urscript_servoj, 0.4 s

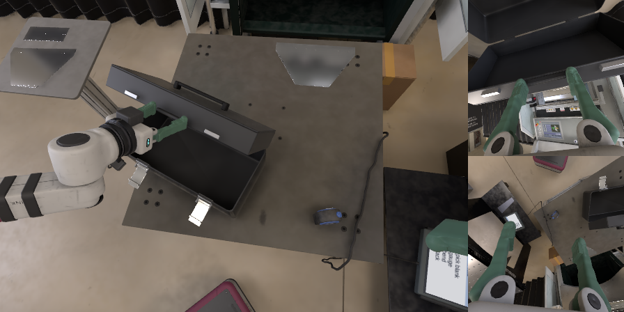R joints 115 2 7 -154 115 -154, 506 50 573, 0 0 -100, 0 100 0, 100. L joints -33 75 120 8 -43 80, 383 528 322, 71 34 -62, -43 90 0, 69. Torso joints 879. Camera 373 181 799, 15 35 -93, 81 -58 -9
servoj([2.0090, 0.0322, 0.1228, -2.6962, 1.9995, -2.6818]) # right
rq_move(0) # right
servoj([-0.5702, 1.3074, 2.0925, 0.1402, -0.7579, 1.3970]) # left
rq_move(78) # left
set_torso([0.879])

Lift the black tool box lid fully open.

servoj([2.0083, 0.0320, 0.1246, -2.6955, 2.0012, -2.6814]) # right
servoj([-0.1966, 1.2528, 1.9127, 0.5077, -0.8927, 0.9928]) # left
rq_move(98) # left
